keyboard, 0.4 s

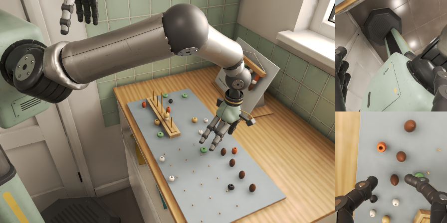R 215 642 669, -2 100 -2, -76 -3 -65, 41, tips 0 -30 145, 23 102 129, 0 28 146, -23 102 129. L -243 247 692, -16 98 -14, -12 -16 -98, 126, tips 0 76 145, 23 -74 147, 0 -74 147, -23 -74 147. Camera 728, 1 63 78, 100 -1 0

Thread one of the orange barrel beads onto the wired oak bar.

R> d25 f19 s16 q2
